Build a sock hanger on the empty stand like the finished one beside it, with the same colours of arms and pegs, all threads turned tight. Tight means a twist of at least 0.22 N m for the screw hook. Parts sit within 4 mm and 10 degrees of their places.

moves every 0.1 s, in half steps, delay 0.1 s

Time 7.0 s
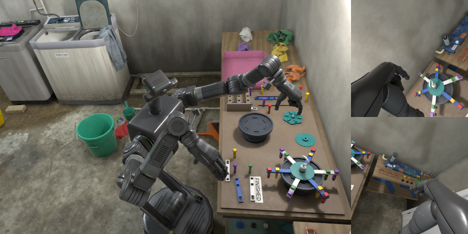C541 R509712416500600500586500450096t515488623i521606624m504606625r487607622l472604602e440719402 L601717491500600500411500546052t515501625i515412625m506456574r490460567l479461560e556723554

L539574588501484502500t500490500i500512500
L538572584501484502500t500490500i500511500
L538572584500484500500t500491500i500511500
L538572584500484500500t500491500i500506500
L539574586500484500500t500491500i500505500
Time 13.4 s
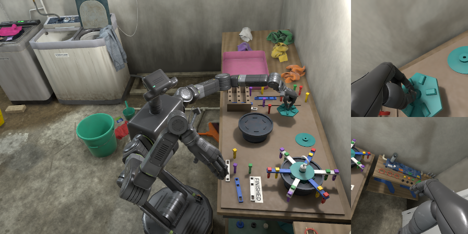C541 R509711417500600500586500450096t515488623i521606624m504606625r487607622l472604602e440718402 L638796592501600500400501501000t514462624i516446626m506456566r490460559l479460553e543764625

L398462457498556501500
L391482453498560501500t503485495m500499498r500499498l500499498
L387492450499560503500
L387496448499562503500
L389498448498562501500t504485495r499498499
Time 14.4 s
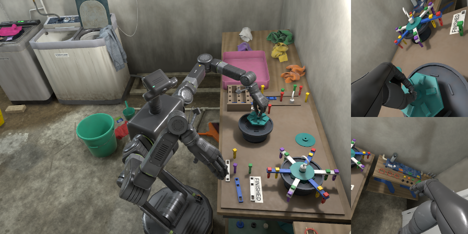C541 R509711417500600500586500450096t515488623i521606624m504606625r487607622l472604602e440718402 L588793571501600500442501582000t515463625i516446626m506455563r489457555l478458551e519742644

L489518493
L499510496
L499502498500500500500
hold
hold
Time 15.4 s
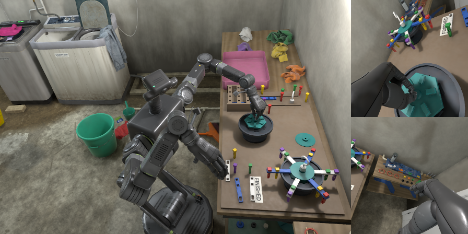C541 R509711417500600500586500450096t515488623i521606624m504606625r487607622l472604602e440718402 L587796570500600499445500583000t515463625i516446626m506455563r489457555l478458551e519742644

hold
hold
hold
L499498498499492498500
L499498498497482499500
L499500498497478497500t504484494i502514495e491494504
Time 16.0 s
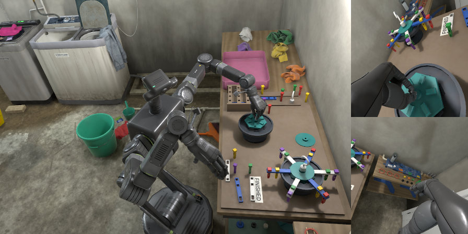C541 R509711417500600500586500450096t515488623i521606624m504606625r487607622l472604602e440718402 L587797570500600499444501583000t515463625i516446626m506455563r489457555l478458551e519742644

L499500498497478497500
L499504498499486498500
L498508501
L499510498
L499506498
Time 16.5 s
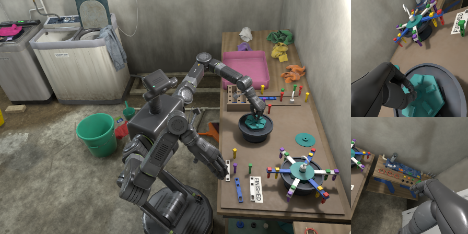C541 R509711417500600500586500450096t515488623i521606624m504606625r487607622l472604602e440718402 L587798570502600498433503574000t516461624i516445626m506455563r489457555l478458551e518741645

L499508498
L497508499
L499510498
L499510498
Lt502485494
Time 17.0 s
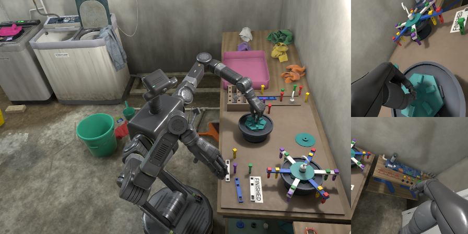C541 R509711417500600500587500450096t515488623i521606624m504606625r487607622l472604602e440718402 L587800570502600498433503574000t516462624i516446626m506455563r489457555l478458551e518741645

hold
hold
L501494497
L499484498
L501478497
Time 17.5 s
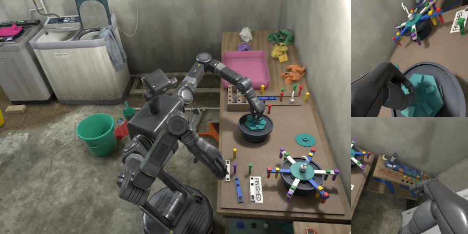C541 R509711417500600500586500450096t515488623i521606624m504606625r487607622l472604602e440719402 L587799570502600498433503574000t516462624i516446626m506455563r489457555l478458551e518741645

L500478500
L500484500
L497490499
L499494498
hold
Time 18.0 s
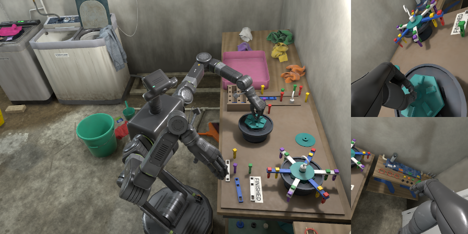C541 R509711417500600500586500450096t515488623i521606624m504606625r487607622l472604602e440718402 L587797570502600498433503574000t516462624i516446626m506455563r489457555l478458551e518741645

hold
hold
L497498499499506496500
L496500500495512493500
L496500500495516491500t501484495
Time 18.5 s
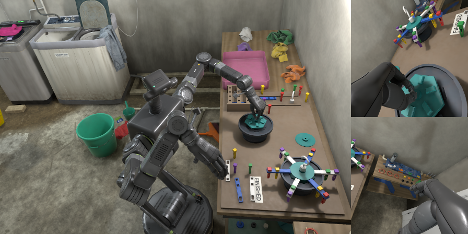C541 R509711417500600500586500450096t515488623i521606624m504606625r487607622l472604602e440718402 L587797570503600497435504576000t516462624i516446626m506455563r489457555l478458551e517741645

L497500499495516491500
L499504498496510495500
L498510501
L500510500
L499508498
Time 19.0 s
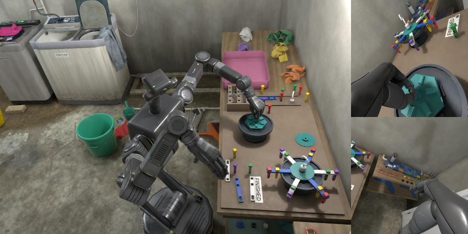C541 R509711417500600500586500450096t515488623i521606624m504606625r487607622l472604602e440718402 L587798570507600493442509581000t515462624i516445626m506455563r489457555l478458551e516739646

L499508498
L497508499
L497508499
L499508498
hold
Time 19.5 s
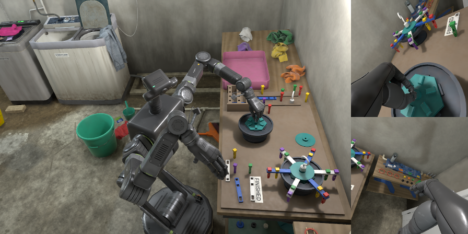C541 R509711417500600500586500450096t515488623i521606624m504606625r487607622l472604602e440718402 L587801570507600493442509581000t515462624i516445626m506455563r489457555l478458551e516740646

L500502500
hold
Lt502486495i503516494
hold
L502500499
L499496498
L499496496
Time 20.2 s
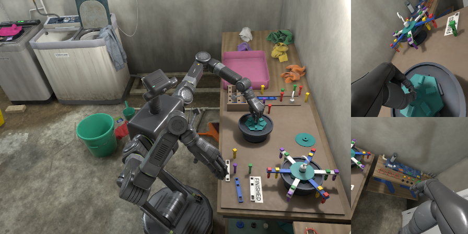C541 R509711417500600500586500450096t515488623i521606624m504606625r487607622l472604602e440719402 L587801570507600493442509581000t515462624i517445626m506455563r489457555l478458551e516740646

L496496495
hold
L497498497
L497500497
L499502498
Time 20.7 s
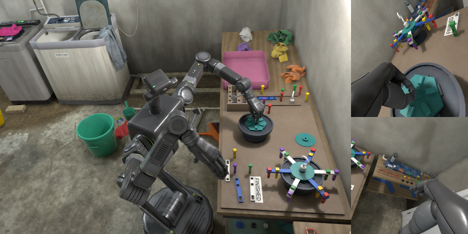C541 R509711417500600500586500450096t515488623i521606624m504606625r487607622l472604602e440718402 L587801569507600494441509581000t515462624i517445626m506455563r489457555l478458551e516740646

hold
hold
L499498498
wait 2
Lt502492498i501508497
Lt499500500i500501500
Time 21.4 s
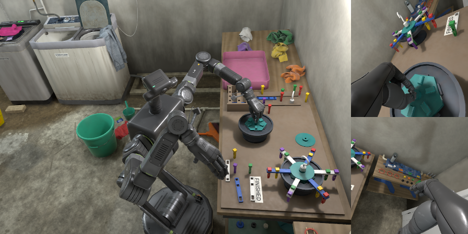C541 R509711417500600500586500450096t515488623i521606624m504606625r487607622l472604602e440718402 L587802570507600493442509581000t515462624i517445626m506455563r489457555l478458551e516740646

Lt500501500i500499500
Lt500501500i500498500
Lt501502499i500498499
Li500497500
Lt501508500i499491500m500502503r500502504l500501503
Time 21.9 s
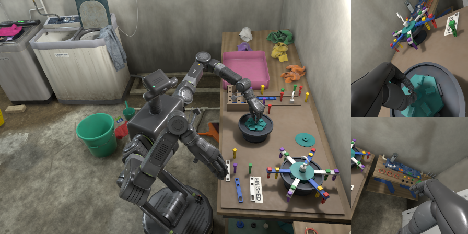C541 R509711417500600500586500450096t515488623i521606624m504606625r487607622l472604602e440718402 L587801569507600493442509581001t515465624i517443626m506455563r489457555l478458551e516740646

Lt500512500i498488500m500503505
Lt500509500m500501507r500502507l501502506
Lr500500504l501501503
Lt500501500m500500504r500500504
Lm500500502l500500502
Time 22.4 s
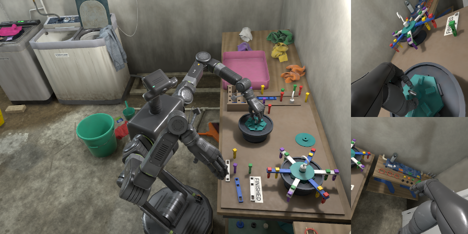C541 R509711417500600500586500450096t515488623i521606624m504606625r487607622l472604602e440718402 L587801569507600493442509581017t515476624i515430626m506457571r490459562l478461556e516740646

Lm500500502r500500502
L499496498m500500502r500500502
L498482501m500500502l501500502
L496460501m500499502r500501501
L502448516500492500500r500501501
L515450541501478502500
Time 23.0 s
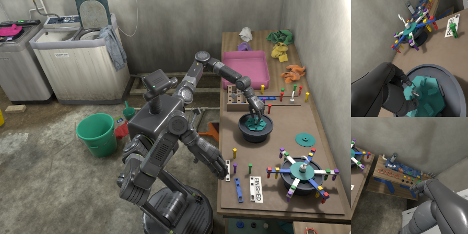C541 R509711417500600500586500450096t515488623i521606624m504606625r487607622l472604602e440718402 L587797570507600493441509580017t515476624i515430626m507457574r490459565l479461559e515739646

L530468570503464501500
L539490588503454503500
L543508597501448504500
L544520599501446504500
L544524599503446503500
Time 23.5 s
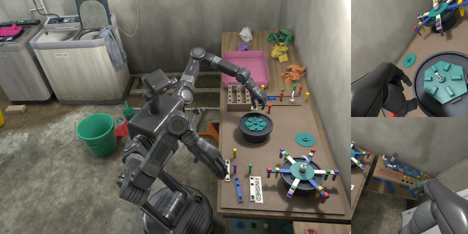C541 R509711417500600500587500450096t515488623i521606624m504606625r487607622l472604602e440718402 L596794592506600497414507551017t515476624i515430626m507457574r490460566l479461559e509731647

L544526599504446505500
L543524597501448504500
L543524597501448504500
L545524596501448504500
L545526596501448504500
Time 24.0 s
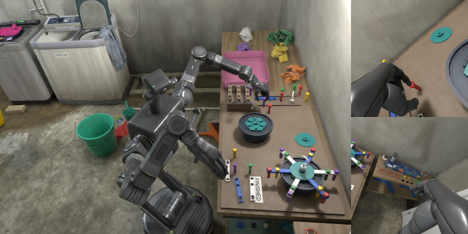C541 R509711417500600500586500450096t515488623i521606624m504606625r487607622l472604602e440719402 L606800615503600500401503513017t515476624i515430626m507457574r490460566l479461559e510730646

L539524588501452502500
L532522574501460502500
L523518549501472502500
L512518526501484502500
L504512511
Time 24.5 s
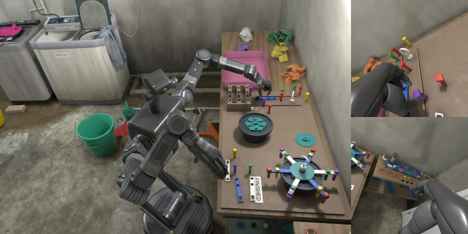C541 R509711417500600500587500450096t515488623i521606624m504606625r487607622l472604602e440719402 L614806633500600500402500478017t515476624i515430626m507457574r490460566l479461559e516736645

L501506502
hold
hold
hold
L499514498
L499528496
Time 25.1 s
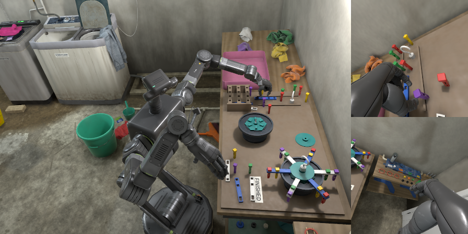C541 R509711417500600500586500450096t515488623i521606624m504606625r487607622l472604602e440719402 L614808634500600500403500478017t515476624i515430626m507457574r490460566l479461559e517737645

L499532496
L499522498
L499512498
L499504498
hold
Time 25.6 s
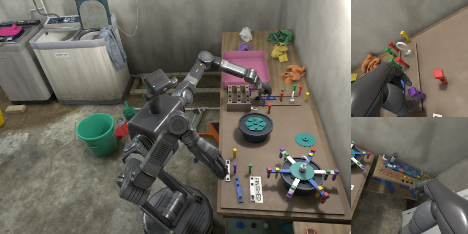C541 R509711417500600500587500450096t515488623i521606624m504606625r487607622l472604602e440719402 L614814634500600500403500478017t515476624i515430626m507457574r490460566l479461559e518738644

hold
Lt500498500i500505499
Lt500495500i500507499
Li500506500
Lt500496500i500504500
Lt500496500i500504500
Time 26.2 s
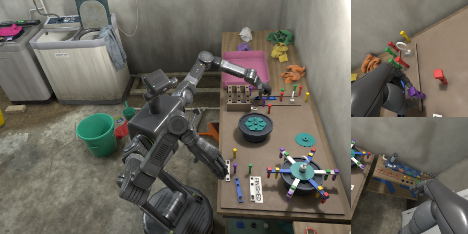C541 R509711417500600500586500450096t515488623i521606624m504606625r487607622l472604602e440719402 L614814634500600500403500478009t515471624i515437626m507457574r490460566l479461559e518739644

Lt500496500i501505500
Lt500499500i500503500
Lt501497499i501504499
Lt501492498i501508497m500500497r500500497l500500498
Lt501488496i502510496
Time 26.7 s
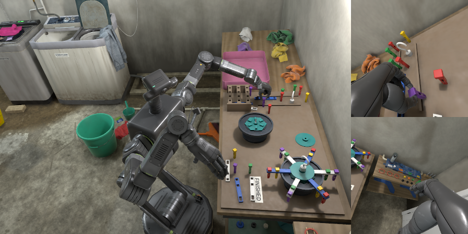C541 R509711417500600500586500450096t515488623i521606624m504606625r487607622l472604602e440719402 L614814634500600500403500478007t515470624i516440625m507456574r490460565l479461559e518739644

L499496498m500500497r500500497l501500497
L499480498t501488497i502511497m500500497r500500497
L499462498m500500497l501499498
L497458499m500500497r500500497l501500498
L499470498m500500497l500500498
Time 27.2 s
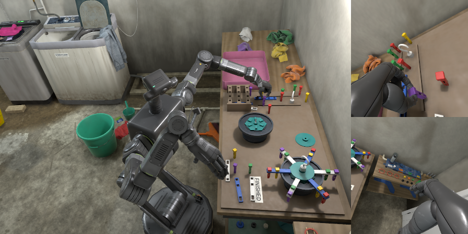C541 R509711417500600500587500450096t515488623i521606624m504606625r487607622l472604602e440719402 L614809634500600500403500478006t515469624i516440626m507456569r490460561l479460555e517737645

L499482498m500500497r500499497l500500498
hold
L499494498m500500497r500499497l500499498
hold
hold
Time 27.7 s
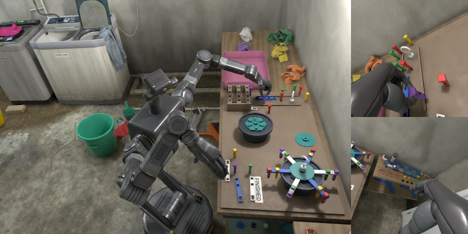C541 R509711417500600500587500450096t515488623i521606624m504606625r487607622l472604602e440719402 L614807634500600500403500478006t515469624i516440626m507456565r490459558l478460553e517736645

Lm500499498r500499499l500499499
hold
L501478497
L504444494r500498499
L514418480499498498500
L530410459500494500500
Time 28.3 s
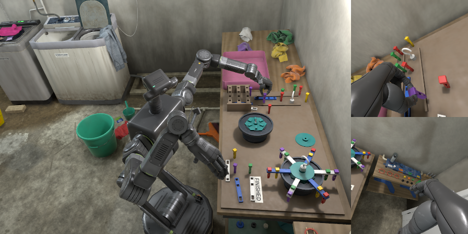C541 R509711417500600500586500450096t515488623i521606624m504606625r487607622l472604602e440719402 L615802633500600500403500478006t515469624i516440626m507455563r490458556l478458551e516735645

L549432437502492499500
L564464420502490499500
L571498411502488499500e598640436
L574516408500486500500e601624411
L572528407501488497500
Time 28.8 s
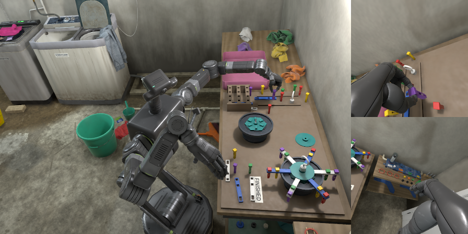C541 R509711417500600500586500450096t515488623i521606624m504606625r487607622l472604602e440719402 L629790616500600500405500470006t515469624i516440626m507455562r490457556l478458551e535761633

L565552412502490499500
L559564423501490497500
L552568429501490497500
L541554444501492497500
L530538459
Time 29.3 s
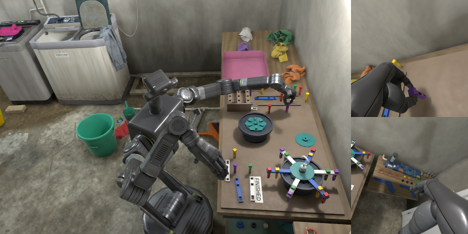C541 R509711417500600500586500450096t515488623i521606624m504606625r487607622l472604602e440719402 L645804597501600501408501461006t515469624i516440626m507455562r490457556l478458551e550773612

L517520477502498499500
L507508489
L500500496
L499500498499500498500
Lt502489497i501511496
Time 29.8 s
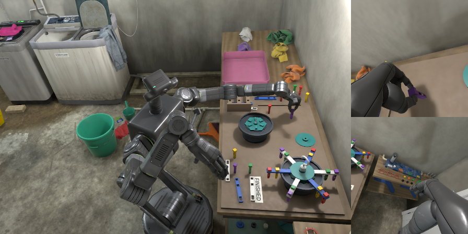C541 R509711417500600500586500450096t515488623i521606624m504606625r487607622l472604602e440719402 L648808592501600501409501460006t515469624i516440626m507455562r490457556l478458551e552774608

L497498499
hold
hold
L496508500500498500500
L494520500
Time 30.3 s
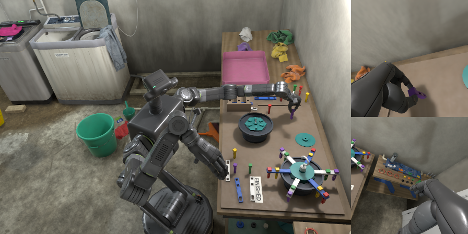C541 R509711417500600500586500450096t515488623i521606624m504606625r487607622l472604602e440719402 L648808592501600501409502460006t516469624i516440625m507455562r490457556l478458551e551775608

L496526500
L496520501
L498512501
L497504499
L497500499
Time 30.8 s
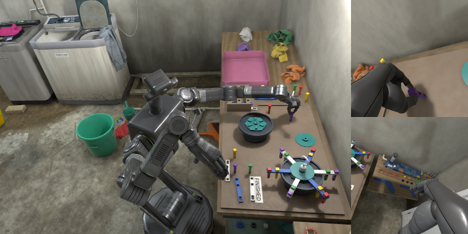C541 R509711417500600500586500450096t515488623i521606624m504606625r487607622l472604602e440719402 L648814592501600501409502459006t516469624i516440625m507455562r490457556l478458551e551777608

hold
hold
Lt501494499i501505499
Lt499500500i500501500
L497496499t500501500i500499500
Lt500502500i500499500
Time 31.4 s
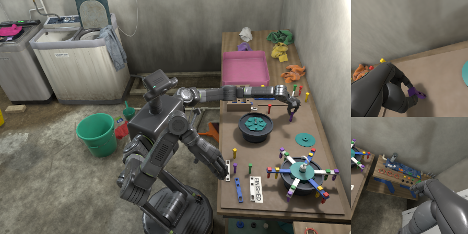C541 R509711417500600500586500450096t515488623i521606624m504606625r487607622l472604602e440719402 L648814592501600501409502459008t516470625i516439626m507455562r490457556l478458551e551777608

Lt501502500i500498500
L498498501t500503500i499497500
Lt500505500i500493500m500501504r500502504l500501501
Lt499504500r500501503l501502505
Li500496500m500501508r500502507l500501504
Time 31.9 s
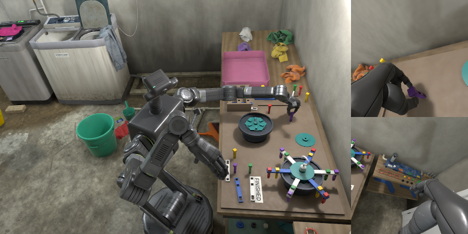C541 R509711417500600500586500450096t515488623i521606624m504606625r487607622l472604602e440719402 L648814592501600501409502459015t516475625i515433626m507456564r490458557l478459552e551777608

Lm499501507r500501504l500501503
Lm499500506r500500504l500500502
Lm500500502r500500502
Lm500500502r500500502l501500502
L497494499m500500502
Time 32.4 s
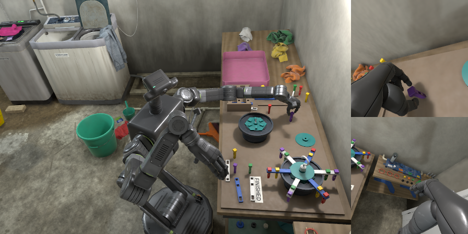C541 R509711417500600500586500450096t515488623i521606624m504606625r487607622l472604602e440719402 L648814592501600501409502459017t515476625i515431626m506457573r490459564l478460557e551777608

L497480499r500500502l500500502
L497458499r500501501
L483448513500498500500r500501501
L457454533504494500500
L431472556509490501500l501501501
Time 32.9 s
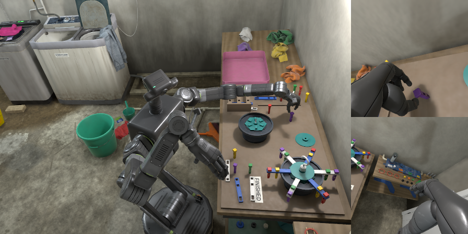C541 R510711417500600500586500450096t515488623i521606624m504606625r487607622l472604602e440719402 L646807594501600501409502458017t515476625i515431626m506457574r490460565l478460559e551775609

L418486567511490500500e444476589
L415494570511488500500e436462592
L413498571511488502500
L413500571511488502500
L413498571511488502500
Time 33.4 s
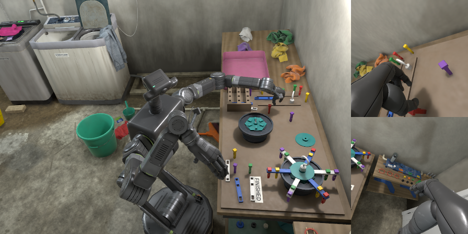C541 R509711417500600500586500450096t515488623i521606624m504606625r487607622l472604602e440719402 L624805613501599512414507449017t515476625i515431626m506457574r490460566l479461560e534764634

L415502570510488503500
L416510568510488503500
L424528560510488503500
L435550550508490504500
L457568533506494504500
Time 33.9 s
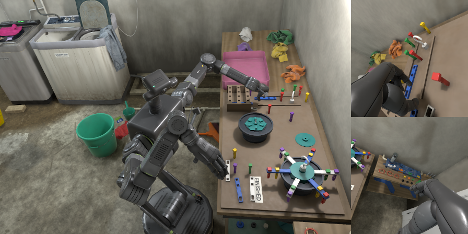C541 R509711417500600500586500450096t515488623i521606624m504606625r487607622l472604602e440718402 L607809628498598520419510442017t515476625i515431626m506457574r490460566l479461560e523742643

L478572517
L495564504
L500544500
L499524498
L499510496
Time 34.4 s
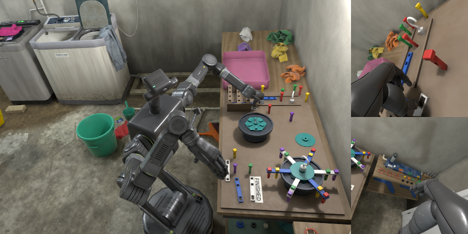C541 R509711417500600500586500450096t515488623i521606624m504606625r487607622l472604602e440719402 L603824632496598522420510441017t515476625i515431626m506457574r490460566l479461560e523743642

L499504496
hold
hold
hold
L500502500
L503506501
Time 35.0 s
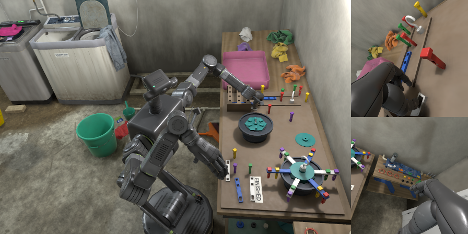C541 R509711417500600500586500450096t515488623i521606624m504606625r487607622l472604602e440719402 L603825631496598522420510441017t515476625i515431626m506457574r490460566l479461560e524744642

L503506501
L502502499
hold
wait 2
L497498499
L497502499
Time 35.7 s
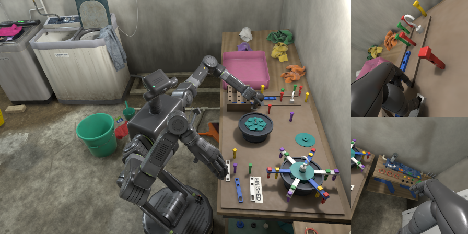C541 R509711417500600500586500450096t515488623i521606624m504606625r487607622l472604602e440719402 L603827632496598522420510441017t515476625i515431626m506457574r490460566l479461560e524745642

L499504498
L499506498
L499504498
L499502498
L501500497
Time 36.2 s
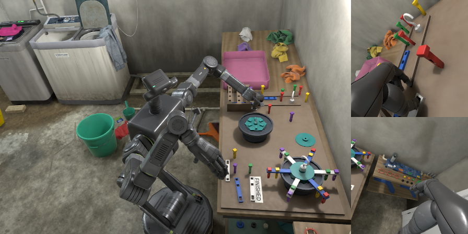C541 R509711417500600500586500450096t515488623i521606624m504606625r487607622l472604602e440718402 L603828632496598522420510441017t515476624i515431626m506457574r490460566l479461560e524746642

L512500498
L522500496
L530500495t501500500
L530498495
L526498495
